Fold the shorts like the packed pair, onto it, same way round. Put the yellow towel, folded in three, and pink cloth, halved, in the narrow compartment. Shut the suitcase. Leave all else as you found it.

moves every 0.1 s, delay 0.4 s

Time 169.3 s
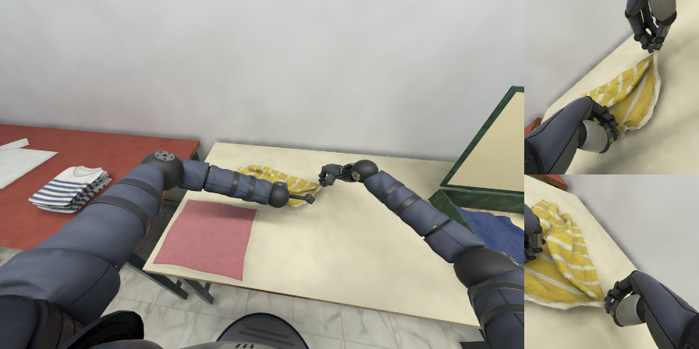C545 R566639376497600508471491595000t517547621i522557626m504554624r487551622l472553610e609592278 L519649362501600509486509401000t516455622i521442624m504441625r487444622l473442609e441571325 E510545

R500497500 L499496500
R500496499 L500494500
R501496499 L501492500
R501496499500501500500 L500491500501501500500
R501495498 L500490500
R500495498 L500490500
R501494499 L500490500499501500500
R502493498 L500488500
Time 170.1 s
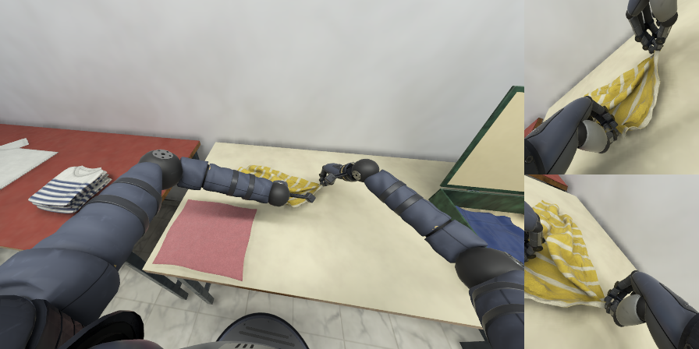C545 R566638376497600508471491595000t517547621i522557626m504554624r487551622l472553610e610592277 L519647362501600508486508401000t516455622i520442624m504441625r487445622l473443609e440570325 E510545

R502491498501501499500 L499485501501502500500e497487502
R501488497 L499482501501502500500e497485502
R502486497500501499500 L500480502500502500500
R503484497500501499500 L499479503500503500500
R503485497501501499500 L499479503
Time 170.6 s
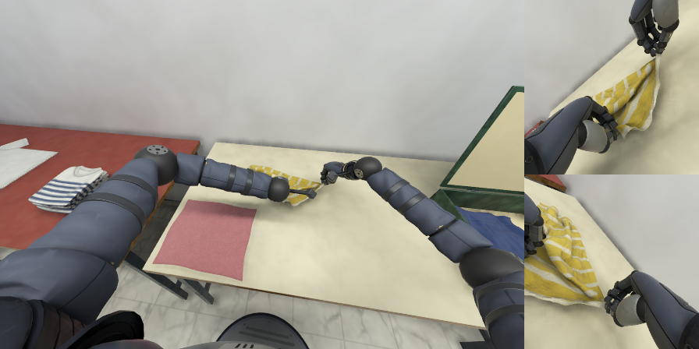C545 R566635375498600508472491596000t517547621i522557626m504554624r487551622l472553610e611591277 L519642362501600508485508402000t516455622i520442624m504441625r487445622l473443609e438567326 E510545

R503485496501501499500 L499480502501502500500
R503486496500501499500 L499481502501502500500
R503488497500501499500 L500484502501503501500
R502491498m500495498 L500488502
L499493501500501500500
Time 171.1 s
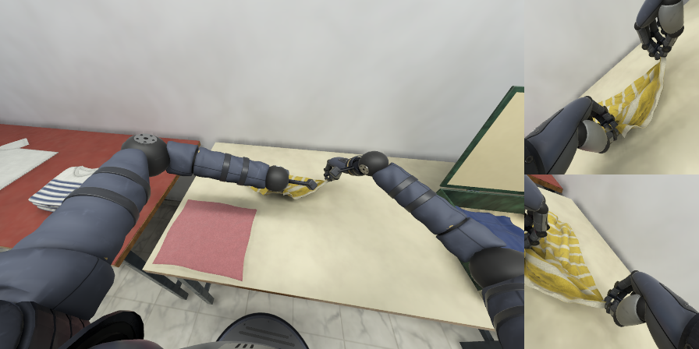C545 R568628374500600509473491596000t517547621i522557626m504554624r487551622l472553610e613588276 L518632363501600509480509402000t516455622i520442624m504441625r487445622l473443609e436560327 E510545

hold
L500500500
hold
Ri498484494
hold
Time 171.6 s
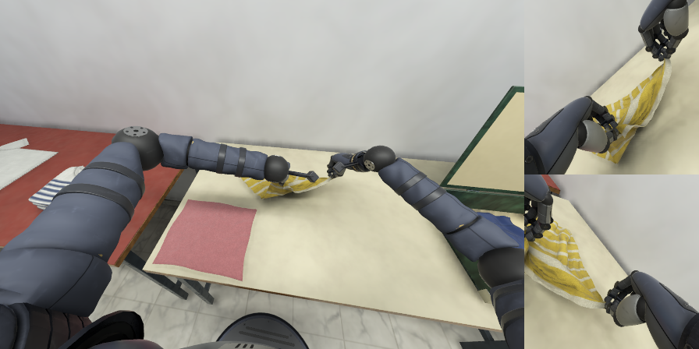C545 R569622373501599510475490596000t517547621i522557626m504554624r487551622l472553610e615586275 L518623364501599511477511403000t516455622i520442624m504441625r487445622l473443609e434556327 E510545

hold
Rt501516492r500499500l500499500
R500497500501501500500m501496498 L500498500
R500491499502501500500 L500492501501501500500e498493500
R501486499502501499500 L499487503503502500500e497488500
R502482499503501499500 L499484503503503500500e495490500
R501480499e503497498 L499482504502503500500e496491499
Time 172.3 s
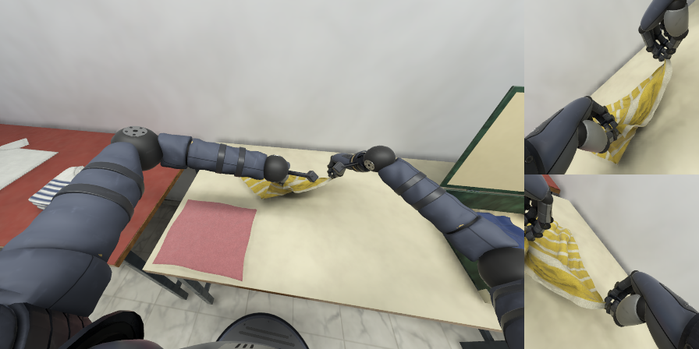C545 R569622373501599510475491596000t517546621i521557626m503553624r487551622l472553610e615586275 L518623364501599511477511403000t516455622i520442624m504441625r487445622l473443609e434556327 E510545

R501479499502501500500e505492499 L499480505502502500500
R501477499503501500500 L500478505503502500500
R502475499503501500500 L500477505503502500500
R502474498502500500500 L499476505503502500500
R502473498502501500500 L499475505502502500500
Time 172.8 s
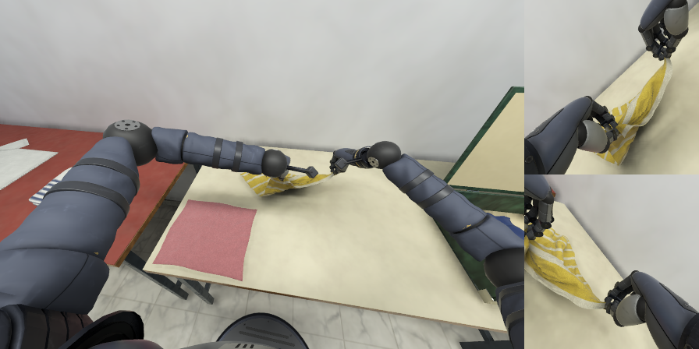C545 R570615372502599514476487596000t517546621i521557626m504553624r487550622l472552610e616585275 L518617366502599514473514405000t516455622i520442624m504441625r487445622l473443609e432552326 E510545

R502473498503501500500 L499474505502502500500
R502473498503501499500 L499474505503502500500e495483497
R502472498502501499500 L499474504503503500500
R501471499502501500500 L500473503503503500500
R501472499502501500500 L500473503502502500500
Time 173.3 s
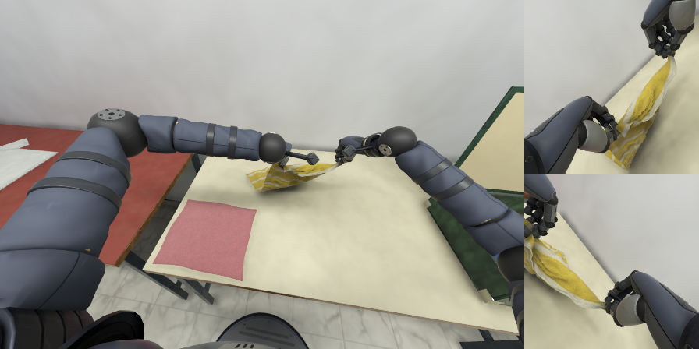C545 R571601372502598519478482596000t517546621i521557626m504553624r487550622l472552610e618579275 L518604369502598519469519407000t516455622i520442624m504441625r487445622l473443609e430546326 E510545

R501473498503500500500 L500474502502502500500
R502473498503500500500 L499474501503502500500
R502472497503501500500 L499473499504502501500
R500471496504501499500 L500472498504502501500e497485496
R500469495504501499500 L500471498504503500500e497483495
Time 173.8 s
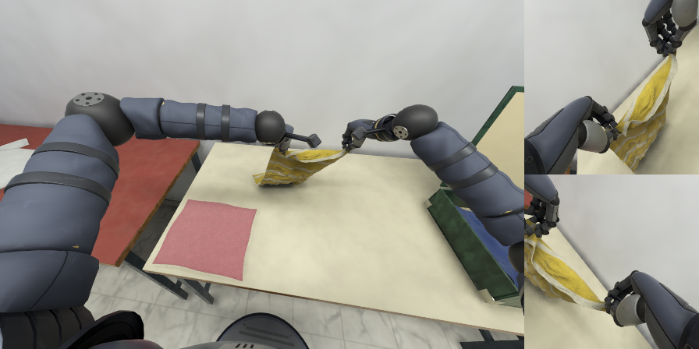C545 R572586371503597523480478595000t517546621i521557626m504553624r487550622l472552610e619574276 L517589371503597524465523409000t516455621i520442624m504441625r487445622l473443609e427538324 E510545

R501468495504501500500 L499470498504503500500
R501468494504501500500 L499469497504502500500
R500468493504501500500 L500468496504502501500
R500468492504501500500e502484501 L500468496504502501500
R501468492504501500500 L499469495504503500500
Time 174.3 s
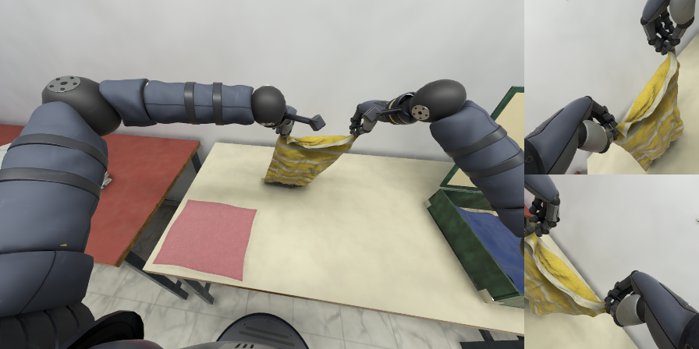C545 R572572370504596529480472594000t517546621i521557626m504553624r487550622l472552610e620569277 L517576371504596529462528412000t516455621i520442624m504441625r487445622l473443609e425531322 E510545

R501468491504501500500 L499470495504503500500e496485493
R499469491504501500500 L499471495504502500500
R499472491503501499500 L499472495504502500500
R500474491503501499500 L499475495504503501500
R500476491504501500500 L499477495504503501500
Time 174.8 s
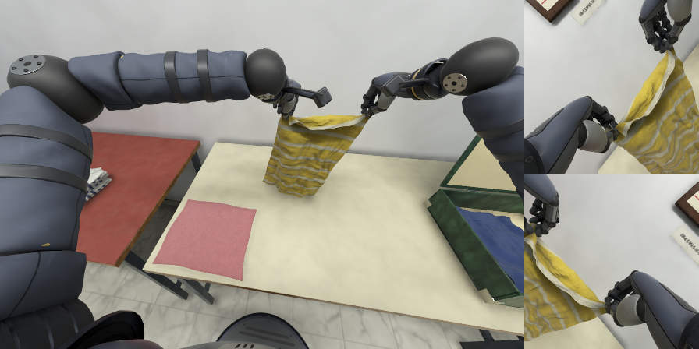C545 R572554367505593536482465592000t517546621i521557626m504553624r487550622l472552610e621561278 L517558370504593536457535416000t516455621i520442624m504441625r487445622l473443609e423524319 E510545

R500479490504501500500 L499479494504502500500
R500481489503501500500 L499481493503501500500
R500482489503500500500 L499482491502501500500e498489493
R499483488502500500500 L499483489502501501500
R499484486502501500500 L499483488503501501500
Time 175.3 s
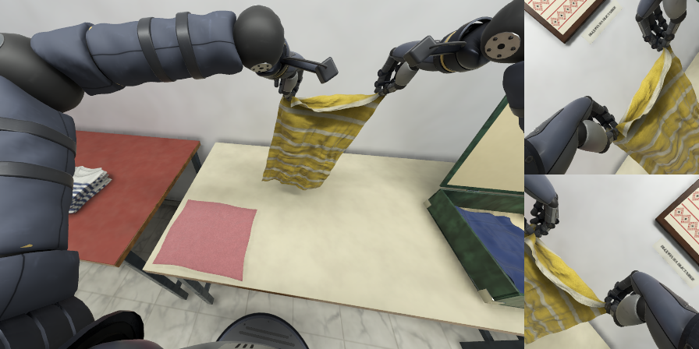C545 R572537362506590544484458589000t517546621i521557626m504553624r487550622l472552610e621555278 L517542367506590544452541422000t516455621i520442624m504441625r487445622l473443609e422518316 E510545

R499484486502501500500 L499485487503501500500
R499486486502500500500 L499486487502501500500
R499487487502500500500 L499487488502501501500
R500489488502500500500 L499489489502502501500
R499491490502500500500 L499491490502502500500
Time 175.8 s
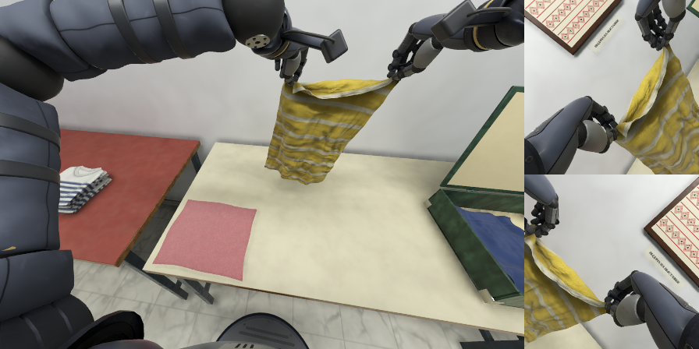C545 R572528356506588548484454587000t517546621i521557626m504553624r487550622l472552610e622551277 L516533363506588548451544425000t516455621i520442624m504441625r487445622l473443609e421513313 E510545

R499493493502501499500 L499493493502501500500
hold
R500500499500500500500
hold
L500500500
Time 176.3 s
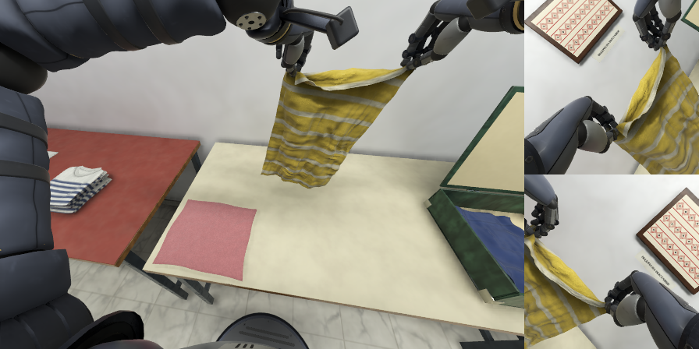C545 R572521349506586551485450585000t517546621i521557626m504553624r487550622l472552610e623548276 L516526357507586551448547429000t516455621i520442624m504441625r487445622l473443609e419510310 E510545

R500499500
hold
hold
hold
hold
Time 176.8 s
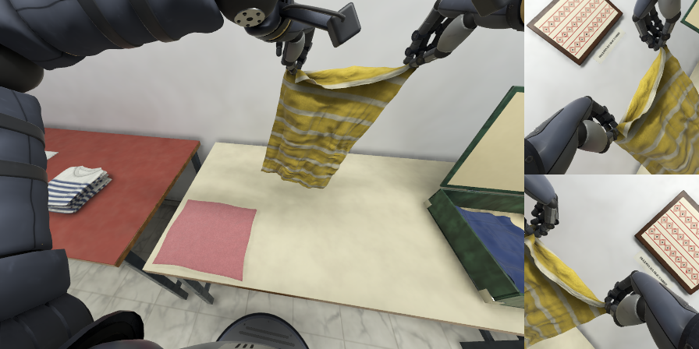C545 R572520348507585552485449585000t517546621i521557626m504553624r487550622l472552610e623548276 L516525355507585553448548429000t516455621i520442624m504441625r487445622l473443609e419509310 E510545

hold
hold
hold
hold
hold
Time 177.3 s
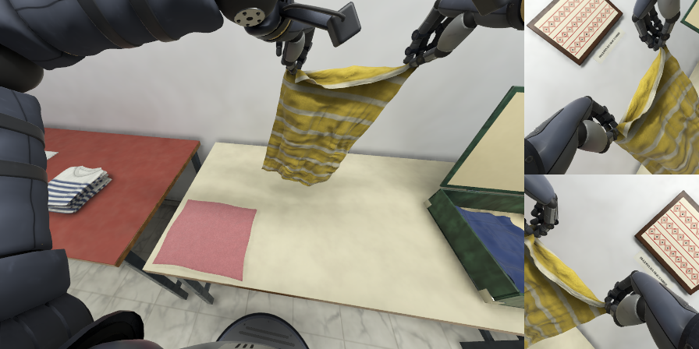C545 R572520348507585552485449585000t517546621i521557626m504553624r487550622l472552610e623548276 L516525355507585553448548429000t516455621i520442624m504441625r487445622l473443609e419509310 E510545

hold
hold
hold
hold
hold
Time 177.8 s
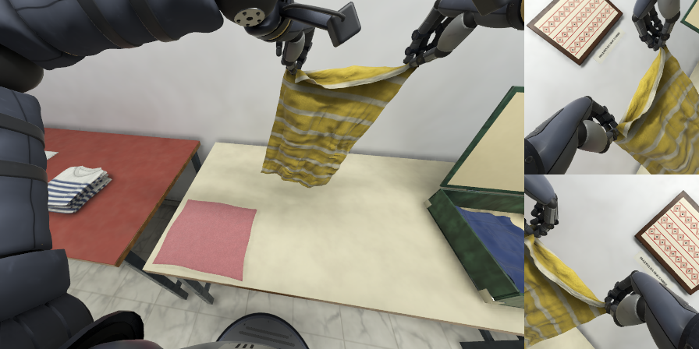C545 R572520348507585552485449585000t517546621i521557626m504553624r487550622l472552610e623548276 L516525355507585553448548429000t516455621i520442624m504441625r487445622l473443609e419509310 E510545

hold
R499504495 L499505495499500500500
R499509490498500500500 L498511490498500500500
R498512485 L498516485498500500500
R497513483498500501500 L498518483498500501500e497500499
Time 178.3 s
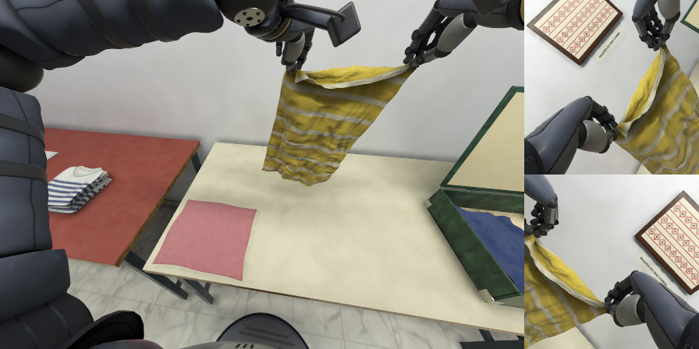C545 R572520348507585552485449585000t517546621i521557626m504553624r487550622l472552610e623548276 L516525355507585553448548429000t516455621i520442624m504441625r487445622l473443609e419509310 E510545

R498515481497500501500 L498520481498500501500e497500499
R498517480497500500500 L498522480498500500500e497501500
R497518479498500500500 L497523479497500500500
R496518479498500500500 L497523478497500501500
R497518478497500500500 L497524478498500501500
